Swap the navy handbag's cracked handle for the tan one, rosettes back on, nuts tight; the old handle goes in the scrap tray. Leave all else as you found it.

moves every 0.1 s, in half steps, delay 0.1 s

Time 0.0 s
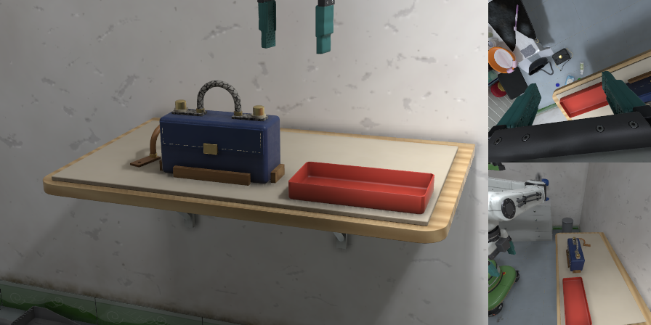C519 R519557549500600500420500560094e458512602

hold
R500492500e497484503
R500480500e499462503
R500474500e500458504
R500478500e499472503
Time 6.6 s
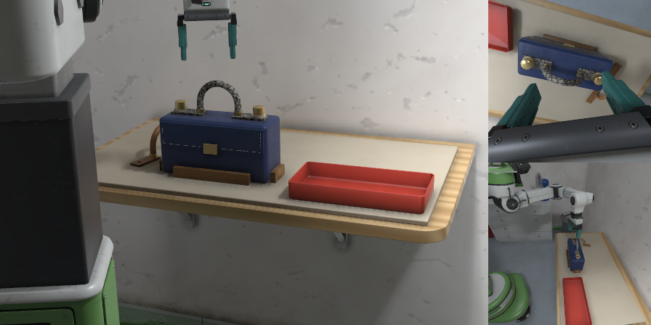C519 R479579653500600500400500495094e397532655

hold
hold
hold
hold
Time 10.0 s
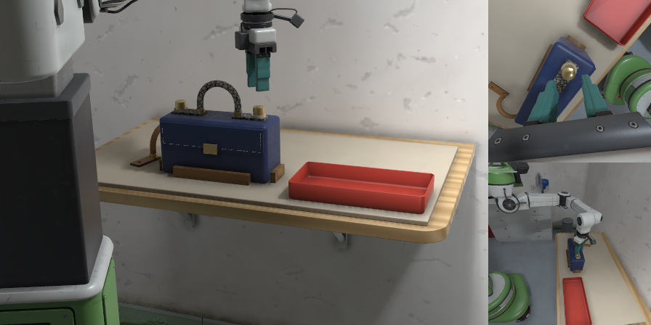C519 R505596650500600500535500406038e423539659

R500504500500502500500
hold
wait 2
R501498498
R500506500501506498500
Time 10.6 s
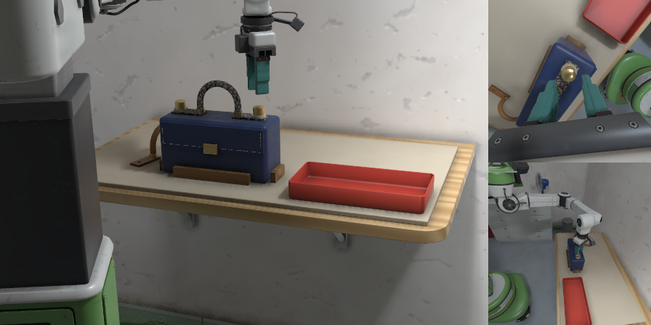C519 R505597650500600500533500406038e423540659

R500522500501520498500
R499538502500524500500
R502548501500514500500
R500546500500506500500
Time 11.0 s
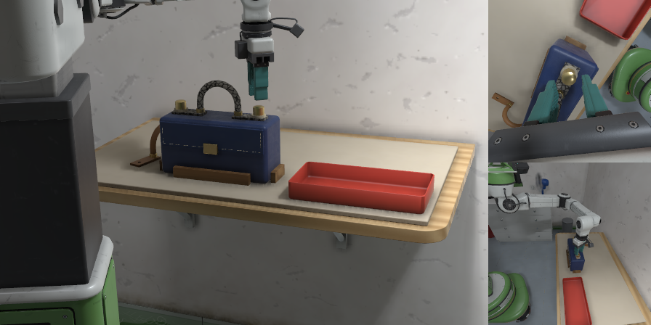C519 R505602650500600500522500402038e423543658

R500534500
R500518500500500500462
R501508498
hold
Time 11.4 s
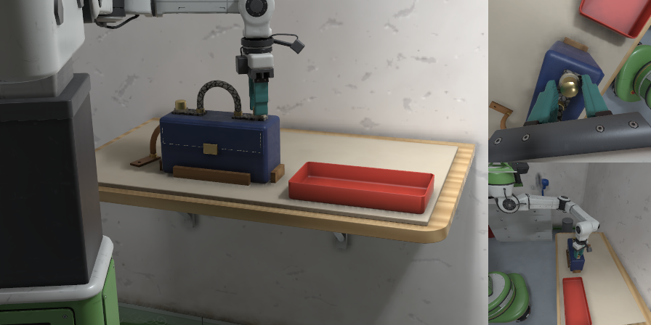C519 R505609650500600500520500402038e423547658

hold
hold
hold
hold
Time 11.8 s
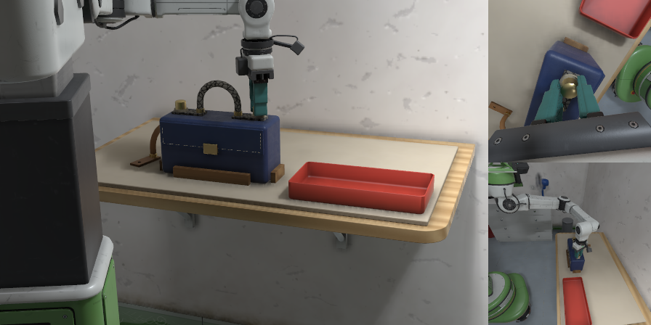C519 R505610650500600500520500402025e423547658

hold
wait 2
R500498500500450500500e500500500
R500498500500400500500
R501498498500380500500e501510498
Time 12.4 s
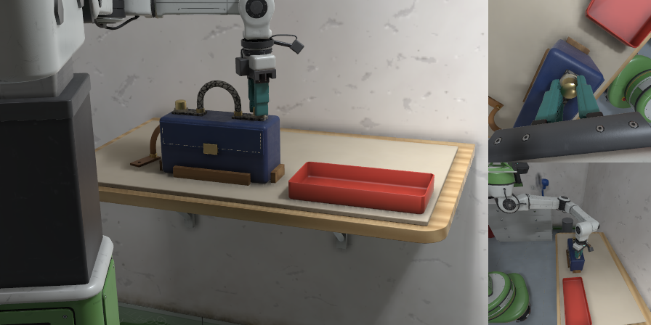C519 R505610650500600500543500410024e423547658

R501498498500378500500
R501498498500378500500
R501498498500378500500e500522496
R501498498500378500500
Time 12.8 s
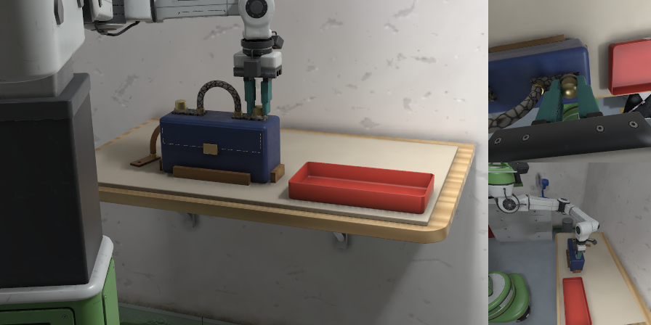C519 R505610650500600500597500477024e423551657

R501498498498378499500e500518496
R501498498498378499500
R501498498500378500500
R501498498500378500500e502524494
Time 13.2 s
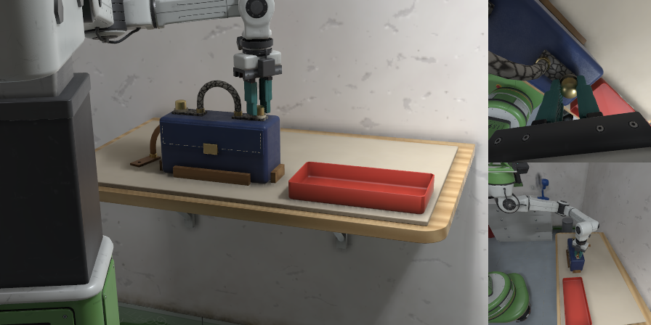C519 R505610650500600500579500562024e423555656

R501498498498380499500
R501498498498380499500
R503498499500378500500e503522493
R503498499500378500500
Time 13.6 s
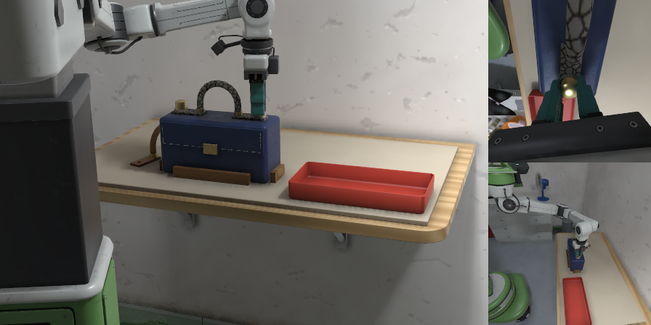C519 R505610650500600500502500600024e423561654

R501498498498378499500
R501498498498378499500
R501498498500378500500e503530488
R500498500500378500500
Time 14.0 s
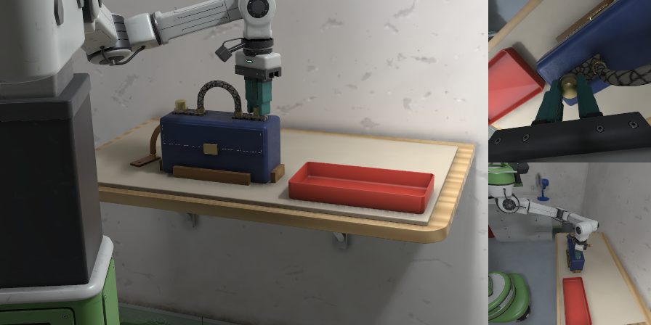C519 R505610650500600500430500572024e424567652

R500498500498378499500
R500498500500378500500e509532484
R500498500500378500500
R500498500500378500500
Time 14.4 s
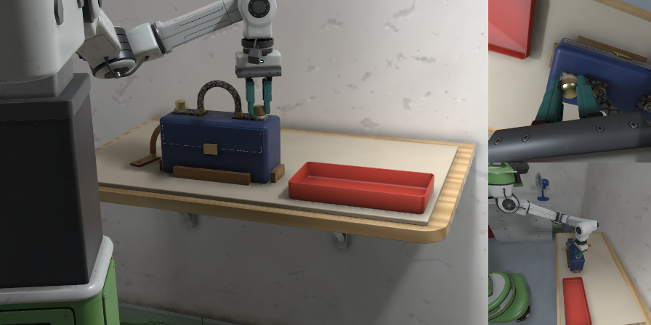C519 R505610650500600500400500490024e426574649

R500498500500378500500e510534481
R500498500500378500500e508522486
R500498500500386500510e503512493
R501498498500428500509
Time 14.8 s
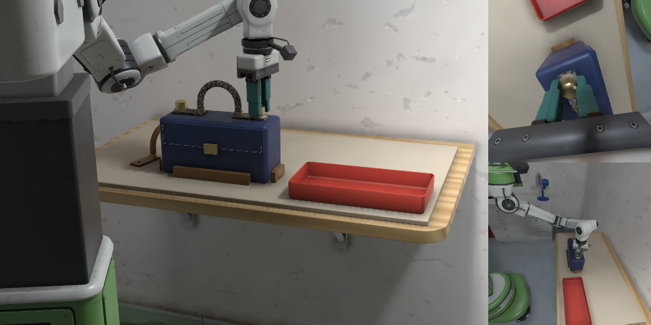C519 R505610650500600500446500416024e428581645

R499498497500474500500
hold
R500498500
hold
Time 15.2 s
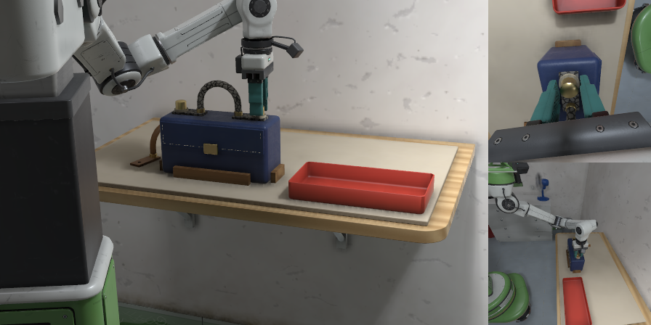C519 R505609650500600500475500403033e428582644

hold
hold
R500498500501548498500e476440535
R500500500501596498500e463380562
R496500500500614500500e472386551
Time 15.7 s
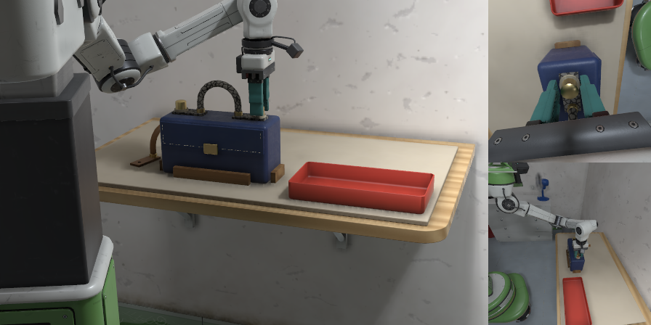C519 R506609650501600500462500407033e427577647

R498500499499618502500
R498500499500618500500e495462513
R498500499500618500500
R499498502500618500500
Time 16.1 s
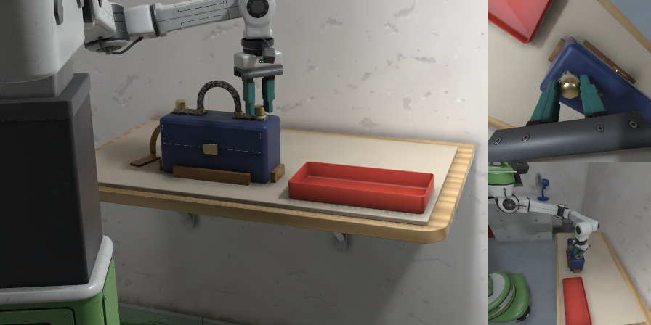C519 R505610650500600500405500468033e423560655

R500498500500618500500e499476506
R500500500500618500500
R501500498500618500500e499476506
R500500500500616500500
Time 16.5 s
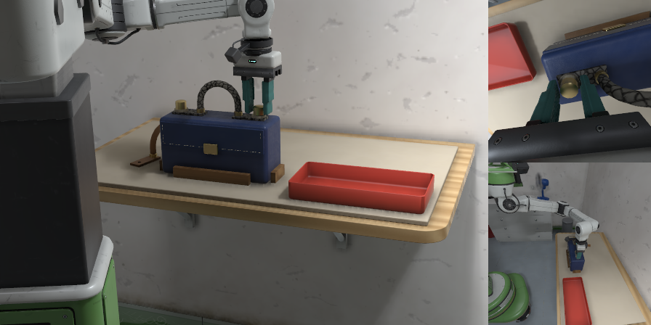C519 R505609650501600500414500552033e423555656

R500498500500616500500
R500498500500618500500e500478504
R501500498500618500500
R500500500502618501500
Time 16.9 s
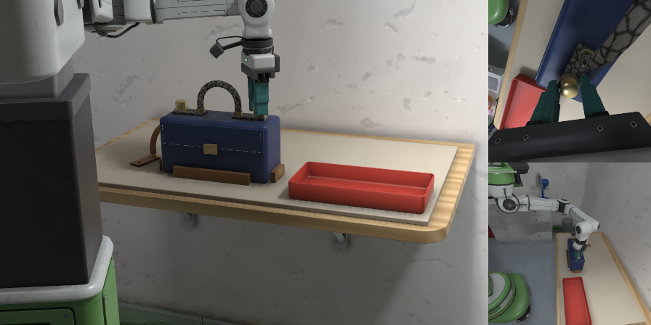C519 R505609650500600500484500599033e423551657

R500500500500618500500
R500498500500618500500
R500498500501618498500
R500500500501618498500
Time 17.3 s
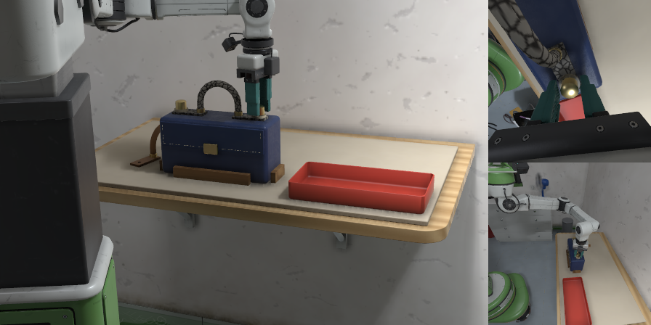C519 R505609650500600500565500576033e423548658

R498500499500616500500e501484503
R500498500500616500500
R500498500500618500500
R500500500500618500500e501484503
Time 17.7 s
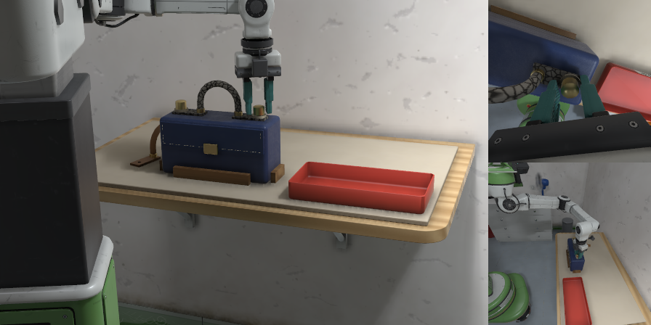C519 R505609650500600500600500501033e423546658

R501500498501618498500
R500498500501618498500
R500498500500610500467e504486502
R500500500500570500500
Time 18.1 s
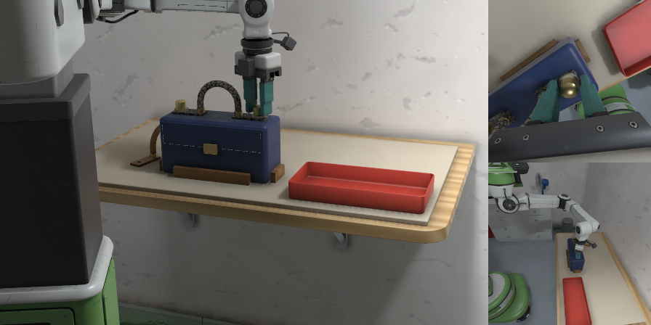C519 R505610650501600500573499431033e423544658

hold
R498500499500504500500
hold
hold
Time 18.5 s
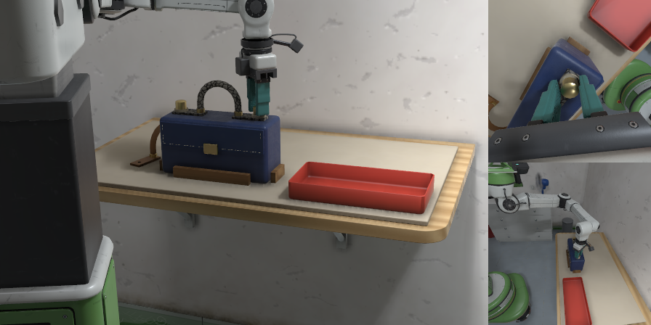C519 R505609650500600500538500408026e423542658

hold
hold
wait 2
R500500500500450500500
R500498500500402500500
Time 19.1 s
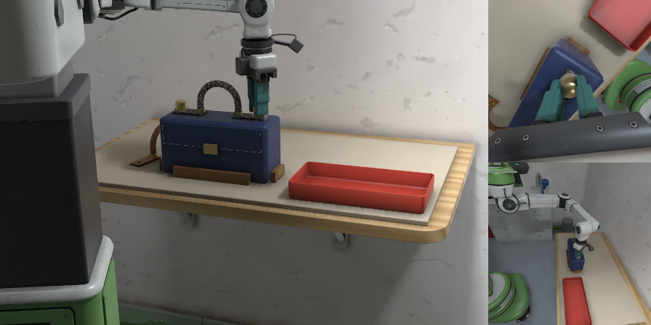C519 R505609650500600500538500408024e423542658

R500498500500384500500e498506499
R500498500500382500500
R500498500500380500500
R500498500500380500500e501512498
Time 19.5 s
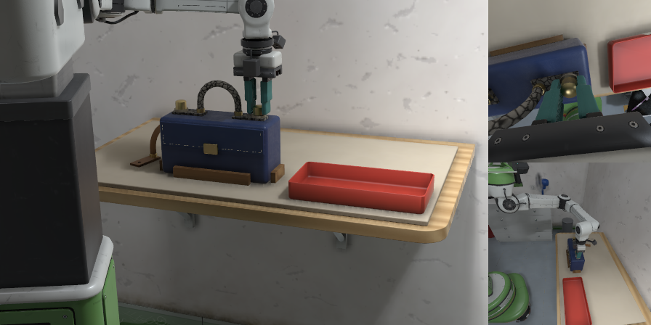C519 R505609650500600500596500472024e423544658

R500498500500382500500
R500498500500382500500
R498498499498382499500e499514497
R498498499498382499500
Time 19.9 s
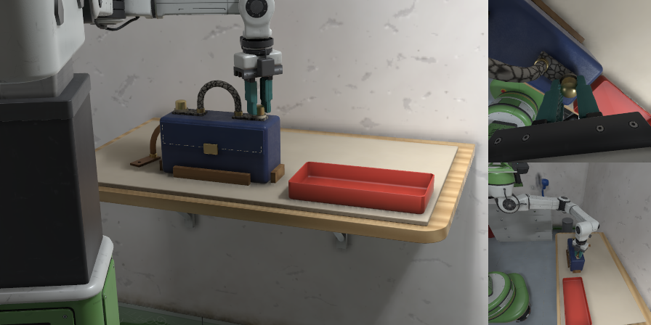C519 R505609650500600500583500555024e423548658

R498498499500380500500
R500498500499380502500e502518496
R500498500499382502500
R500498500498382499500e499512497
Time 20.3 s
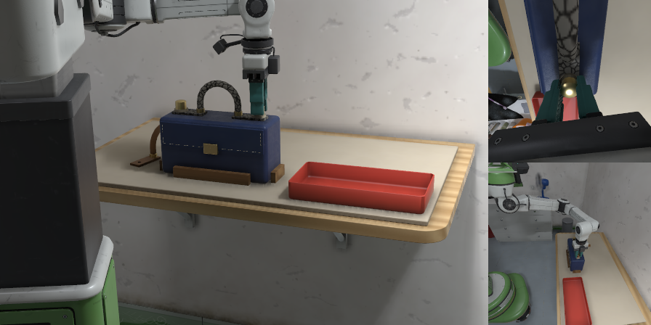C519 R505609650500600500511500599024e423551657

R498498499498382499500
R498498499498380499500
R498498499498380499500
R500498500498382499500e501522494
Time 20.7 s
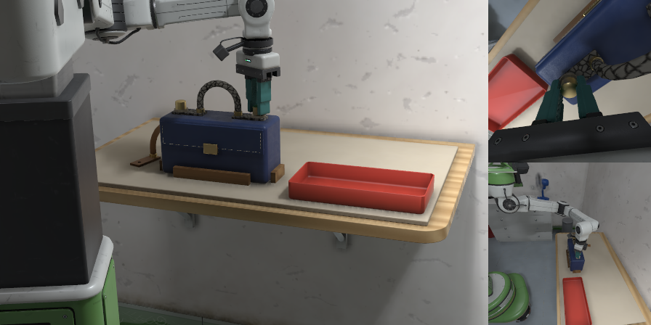C519 R505609650500600500439500579024e423555656

R501498498498382499500
R501498498498380499500
R501498498498380499500e501526492
R500498500498382499500
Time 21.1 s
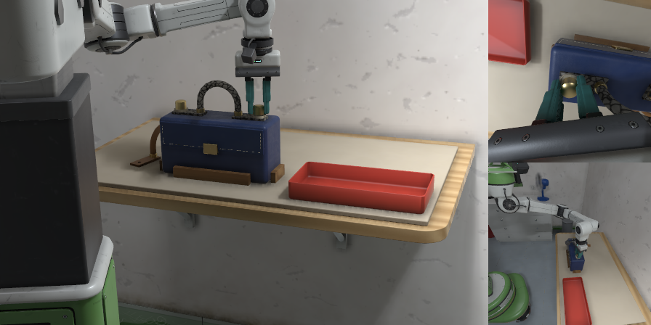C519 R505609650500600500400500493024e423561654

R500498500500382500500
R500498500500382500500e505528489
R501498498500382500500
R501498498500388500510e505526489
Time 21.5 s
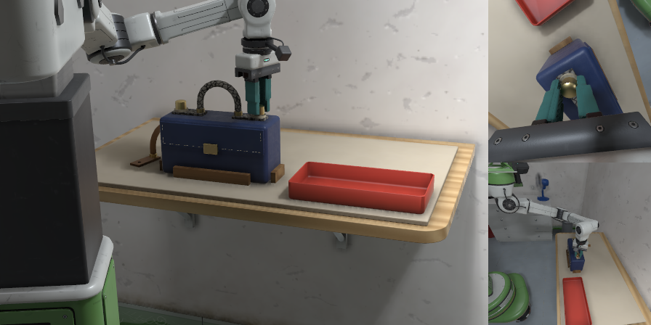C519 R505609650500600500441500419024e424567652

R501498498500430500509
R501498498500474500500
hold
hold
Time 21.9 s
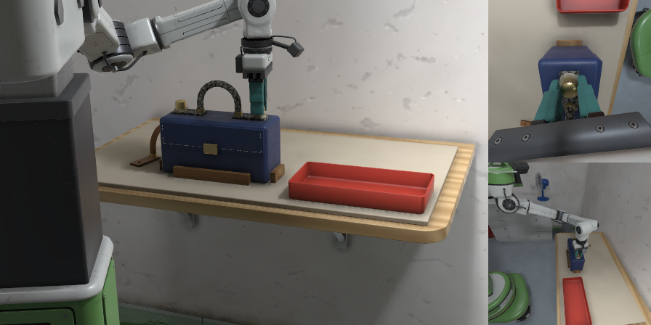C519 R505609650500600500480500402031e425571651

hold
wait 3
R500500500500550500500e492468514
R500500500500598500500e486446522
R497498501500618500500
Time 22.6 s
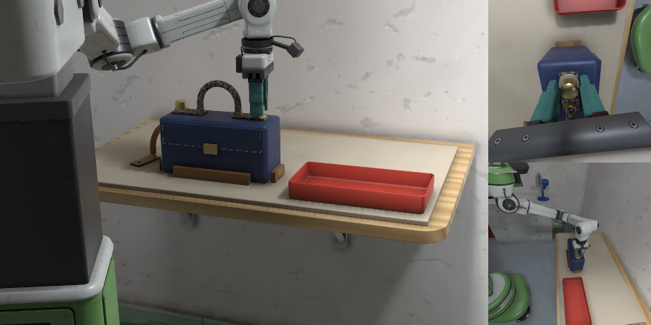C519 R505609650500600500467500406033e425568652

R500500500500620500500e493466512
R500500500500620500500
R500500500500620500500
R500500500498622499500e497474507
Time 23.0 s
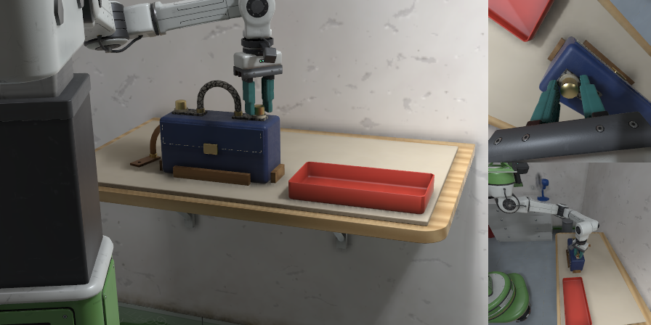C519 R505609650500600500411500455033e423560655

R501498498500622500500
R498498499500620500500
R501498498500620500500e498478506
R500500500500620500500
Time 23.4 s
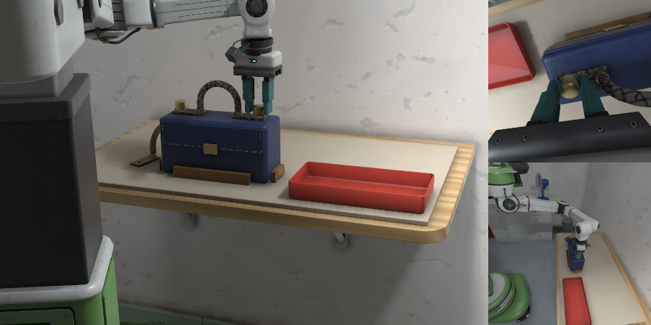C519 R505609650500600500414500551033e423555656

R500500500500622500500e502476505
R500500500500622500500
R500498500500620500500
R500498500500620500500e498482504
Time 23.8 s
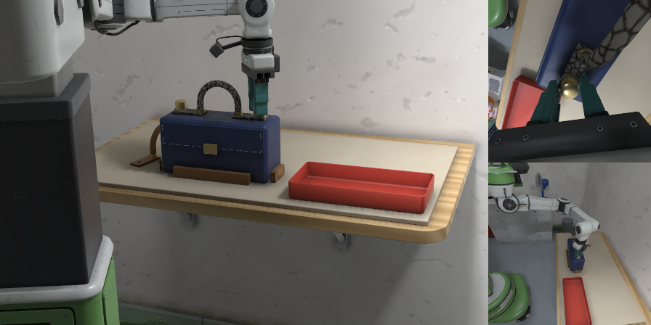C519 R505609650500600500486500599033e423550657

R500500500501620498500
R501500498501620498500e503478503
R500500500500620500500
R500498500500622500500
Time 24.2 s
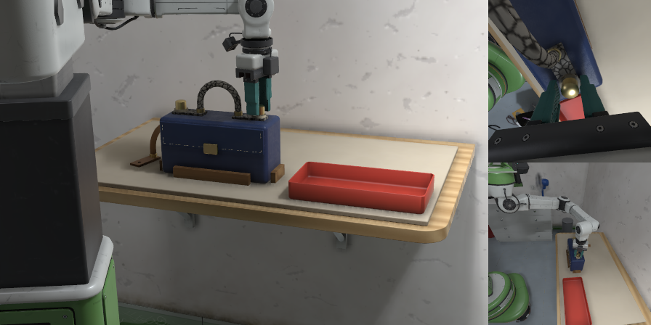C519 R505609650500600500568500574033e423546658

R500498500500622500500e499488502
R500498500501620498500
R500500500501620498500e499484502
R498500499502620501500
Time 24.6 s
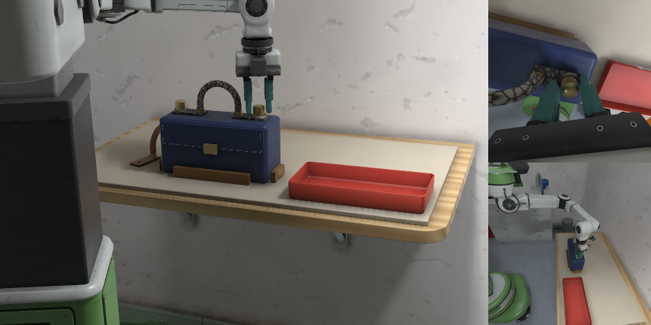C519 R505609650500600500600500494033e423544658

R500498500502620501500
R501500498500620500500e502492501
R500500500500612500467
R500500500500572500500
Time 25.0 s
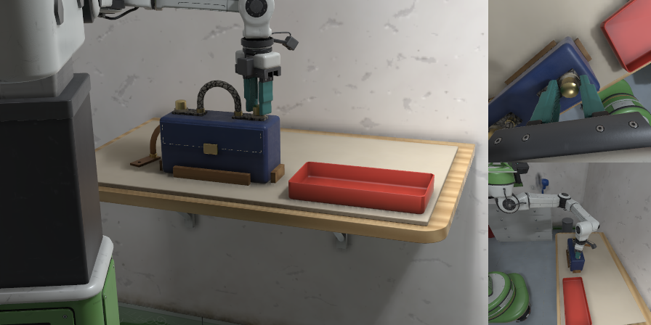C519 R505609650500600500558500419033e423541659

R500498500500528500500
hold
hold
hold
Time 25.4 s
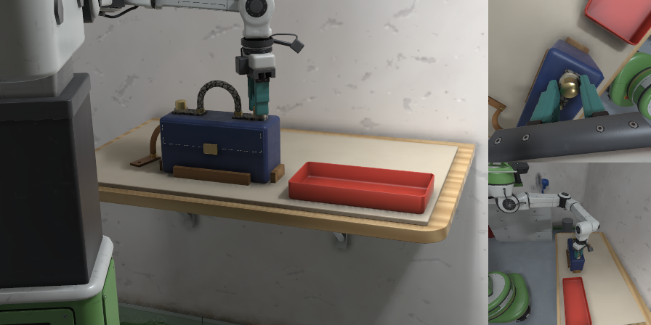C519 R505609650500600500529500404033e423541659

hold
hold
hold
hold
hold
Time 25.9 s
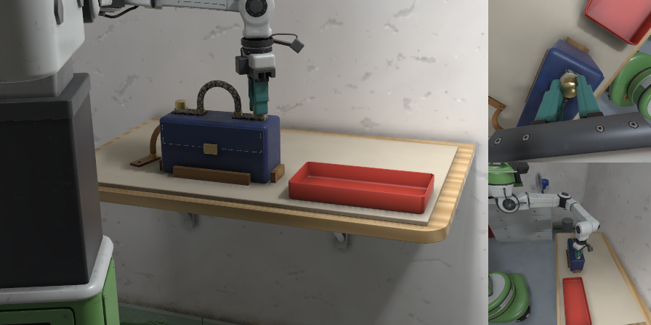C519 R505609650500600500530500404024e423541659

hold
R500500500500450500500e500500500
R500500500500402500500
R500500500498382499500e498508499
R500500500498380499500
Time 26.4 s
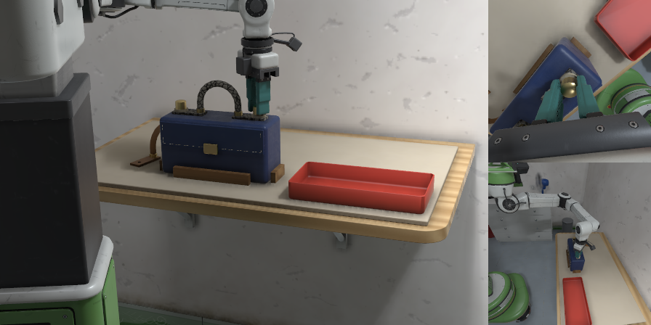C519 R505609650500600500560500420024e423541659

R500500500500378500500
R500500500500378500500e498508499
R500500500500380500500
R500500500500380500500
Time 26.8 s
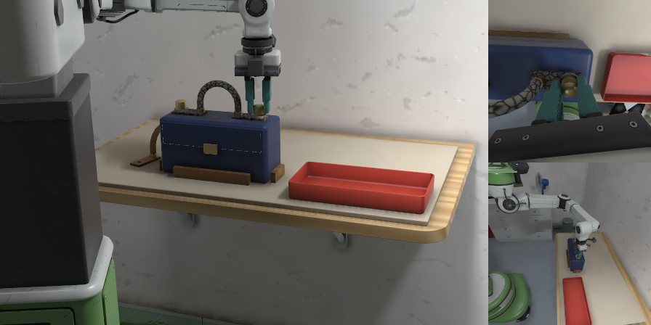C519 R505609650500600500600500497024e423544658

R498500499500380500500e494516498
R498500499500380500500
R498500499500380500500e496512498
R500500500500378500500
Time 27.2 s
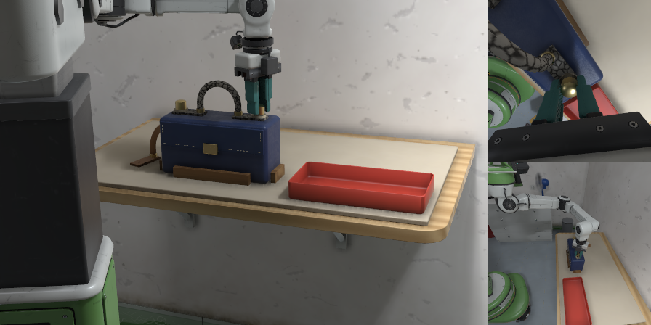C519 R505609650500600500566500575024e423547658

R500500500500378500500e499514497
R498500499500380500500
R498500499500380500500
R498500499500380500500e497518497
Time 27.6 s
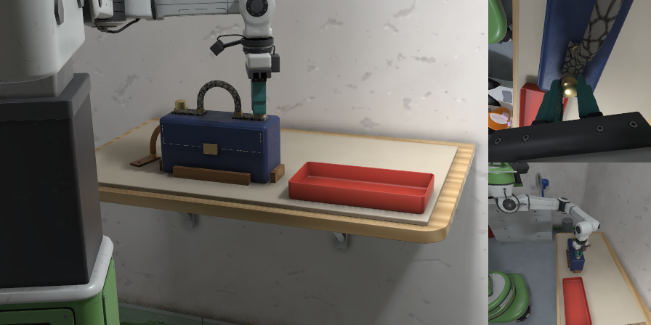C519 R505609650500600500483500599024e423550657

R498500499500380500500
R498500499500380500500e500520496
R498500499498378499500
R498500499498378499500e501522494
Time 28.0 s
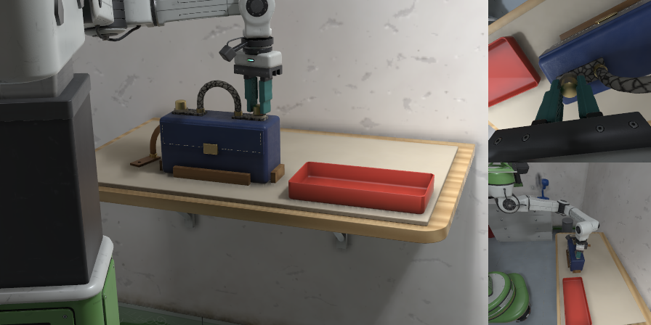C519 R505609650500600500413500550024e423554656

R500500500500380500500
R501500498500380500500
R501500498500380500500e501526492
R501500498500380500500
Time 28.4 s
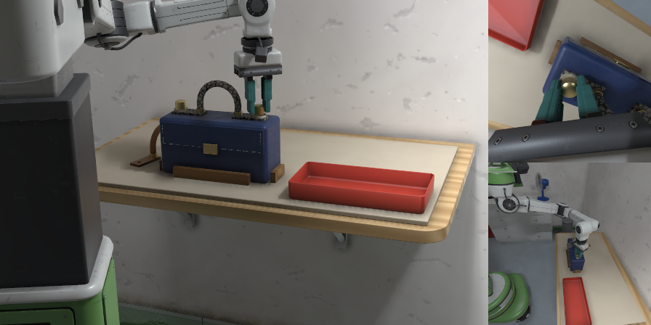C519 R505609650500600500407500464024e423560655

R500500500500380500500e501526492
R500500500498388499510
R500500500500428500509
R500500500500472500500
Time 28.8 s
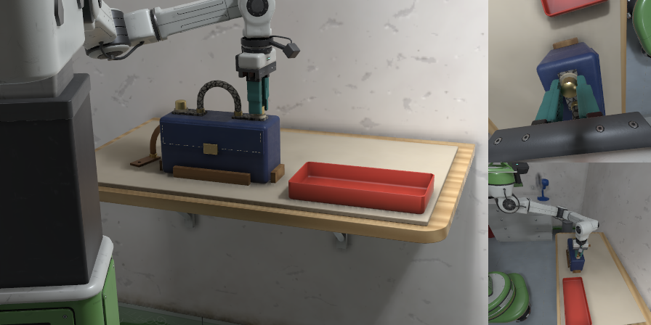C519 R505609650500600500467500406024e424565653

hold
hold
hold
hold
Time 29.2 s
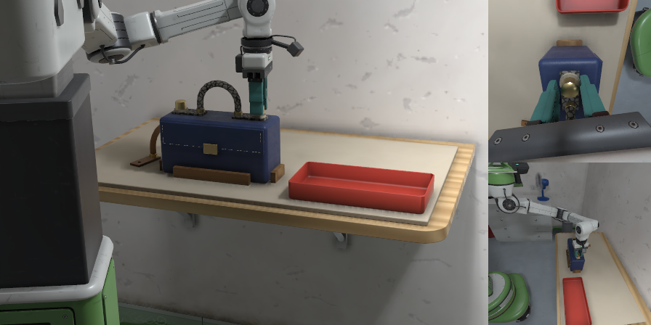C519 R505609650500600500479500402033e424566652

hold
R501498498500550500500e497480507
R501498498500600500500
R500498500500618500500
R500500500500620500500e496472509
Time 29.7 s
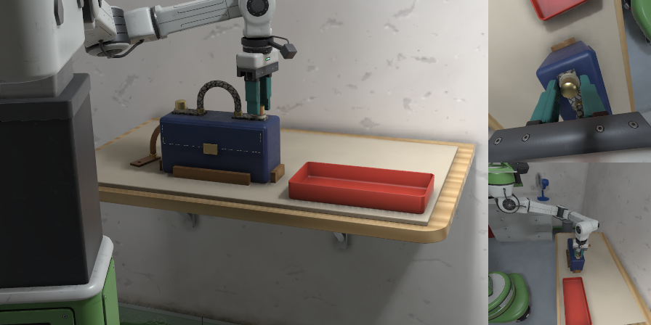C519 R505609650500600500437500422033e424563654

R500500500500622500500
R500498500500622500500e496470509
R498500499500620500500
R500498500500620500500e495476507
